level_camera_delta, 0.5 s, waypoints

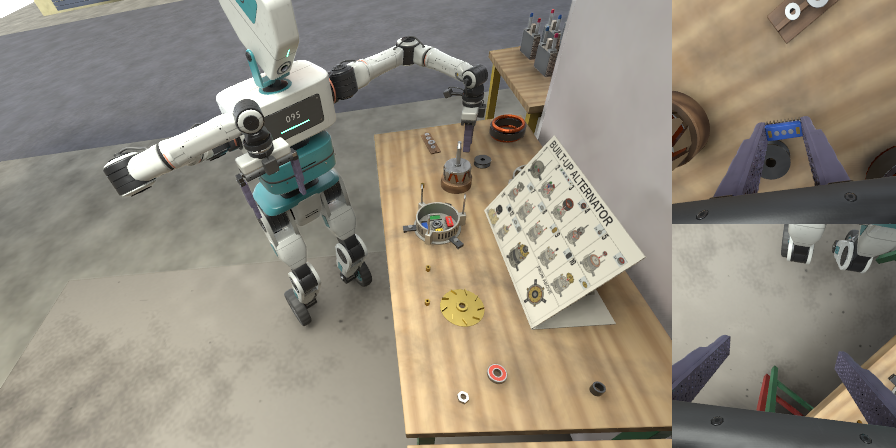R -259 633 735, 0 100 0, 84 0 54, 128. L 359 828 1146, 0 100 0, 38 0 93, 41. Base. Camera 887, -12 71 70, 99 16 0

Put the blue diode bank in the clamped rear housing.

R500500500 L397395434500487501490
